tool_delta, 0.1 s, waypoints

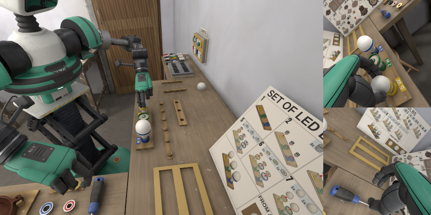R -224 342 200, 1 100 0, 100 -1 -1, 32, tips 15 23 124, 24 71 125, 6 70 125, -10 40 66, -22 39 59. L -112 409 617, 2 100 1, -9 0 100, 33, tips 14 -22 124, 24 -69 125, 7 -71 125, -10 -43 56, -22 -41 51. Base. Camera 1297, -3 58 81, 100 6 0

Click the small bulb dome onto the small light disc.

R501501499502500501501t500500500i500500499m500500500l500499499 L500500500500500500486t502471491i499514496m499515494r500500500l501501501 B500500500
